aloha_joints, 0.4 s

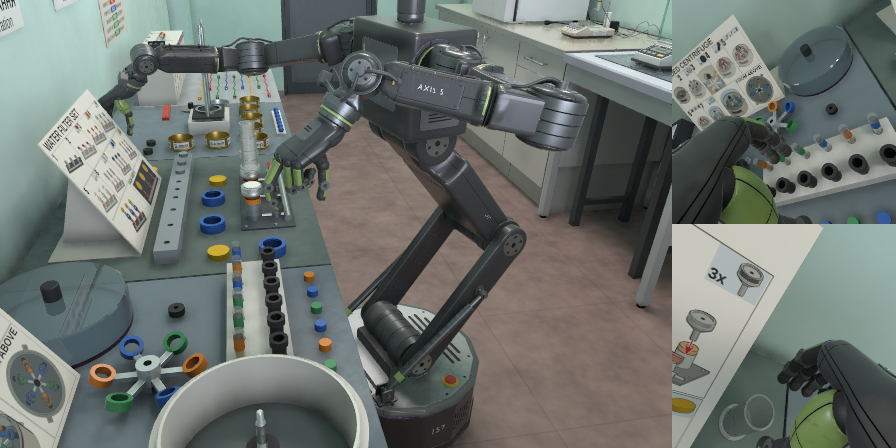R joints 72 45 -60 50 48 -64 36, 662 -481 909, 0 0 -100, 86 -51 0, 56, tips 15 11 124, 21 82 126, 4 83 125, -12 83 121, -28 85 110. L joints 99 83 -87 121 74 -70 40, 443 351 1015, 0 0 -100, -100 1 0, 62, tips 15 -8 124, 24 -85 126, 6 -86 125, -10 -40 66, -22 -39 59. Torso joints 391. Base. Camera 747 1131 1409, -38 -80 -47, -90 43 1
[1.733, 1.445, -1.524, 2.105, 1.293, -1.228, 0.698, 0.65, 0.015, -0.008, 0.124, 0.024, -0.085, 0.126, 0.006, -0.086, 0.125, -0.010, -0.040, 0.066, -0.022, -0.039, 0.059, 1.260, 0.778, -1.042, 0.880, 0.839, -1.116, 0.626, 0.59, 0.015, 0.011, 0.124, 0.021, 0.082, 0.126, 0.004, 0.083, 0.125, -0.012, 0.083, 0.121, -0.028, 0.085, 0.110, 0.391, 0.000, 0.000, 0.000]

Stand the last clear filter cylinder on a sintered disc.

[1.733, 1.445, -1.524, 2.105, 1.293, -1.228, 0.698, 0.65, 0.015, -0.008, 0.124, 0.024, -0.085, 0.126, 0.006, -0.085, 0.125, -0.010, -0.040, 0.065, -0.021, -0.039, 0.058, 1.205, 0.751, -1.039, 0.831, 0.823, -1.041, 0.631, 0.59, 0.015, 0.011, 0.124, 0.021, 0.082, 0.126, 0.004, 0.083, 0.125, -0.012, 0.082, 0.122, -0.028, 0.085, 0.110, 0.391, 0.000, 0.000, 0.000]
